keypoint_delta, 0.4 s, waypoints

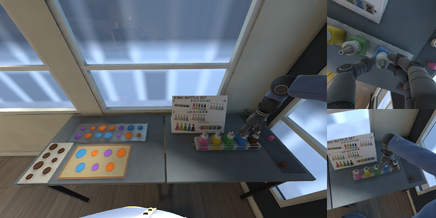R 539 601 432, 0 100 0, 94 0 35, 25, tips 0 -24 176, 15 24 178, -15 23 178. Base. Camera 1527, 0 66 75, 100 1 0

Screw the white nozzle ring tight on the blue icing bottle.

R499500502516501526485500473t500530485i500475489m500475490 B500500500
